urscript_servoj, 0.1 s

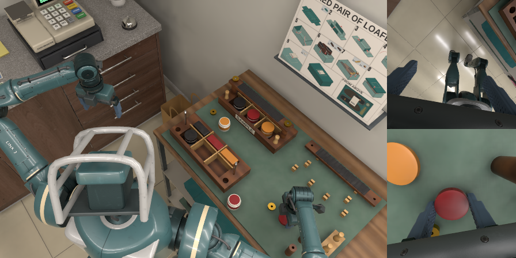R joints 94 104 -108 116 -98 78 -97, 285 -488 28, 0 0 -100, -94 -34 1, 53. L joints 149 48 -117 109 131 -98 54, 356 216 344, 0 0 -100, 0 -100 0, 110. Torso joints 389. Base. Camera -206 -276 1254, 53 16 -83, 28 -96 0
servoj([1.6431, 1.8074, -1.8930, 2.0222, -1.7018, 1.3573, -1.6853]) # right
rq_move(133) # right
servoj([2.6020, 0.8376, -2.0384, 1.8966, 2.2891, -1.7066, 0.9477]) # left
rq_move(0) # left
set_torso([0.389])
set_base([0.000, 0.000, 0.0000])

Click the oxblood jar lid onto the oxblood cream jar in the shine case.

servoj([1.7099, 1.8178, -1.8546, 2.0821, -1.6775, 1.4615, -1.6423]) # right
rq_move(156) # right
set_base([0.000, 0.000, -0.0002])
